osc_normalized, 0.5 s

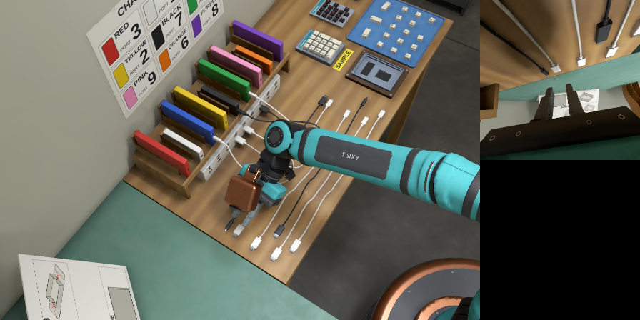R 684 100 64, 15 74 -66, -98 20 0, 24. Camera 380 472 1199, 30 -39 -87, -86 -51 -6

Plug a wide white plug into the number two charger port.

[0.020, 0.052, -0.239, -0.002, -0.008, -0.028, 0.57]
